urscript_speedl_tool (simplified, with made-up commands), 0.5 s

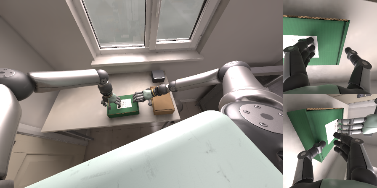R -46 654 375, -87 49 -9, -49 -87 -6, 21, tips 0 -20 145, 23 18 146, 0 18 146, -23 18 146. L -229 665 339, -8 100 1, -99 -8 -13, 83, tips 0 52 145, 23 -51 147, 0 -49 147, -23 -52 147. Base. Head -21 56. Camera 761, 0 83 55, 100 0 0

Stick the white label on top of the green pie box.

right: speedl(in_tool([-0.001, 0.037, -0.039, 0.00, 0.00, 0.00]), a=5)
right: rq_move(199)
right: set_thumb([0.000, 0.002, 0.000])
right: set_index([0.000, 0.000, 0.000])
right: set_middle([0.000, 0.000, 0.000])
right: set_ring([0.000, 0.000, 0.000])
left: speedl(in_tool([-0.002, 0.017, -0.051, 0.00, 0.00, 0.00]), a=5)
left: rq_move(84)
left: set_thumb([0.000, 0.000, 0.000])
left: set_index([0.000, 0.000, 0.000])
left: set_middle([0.000, -0.006, 0.000])
left: set_ring([0.000, 0.006, 0.000])
set_base([0.000, 0.000, 0.000])
set_head([0.00, 0.00])
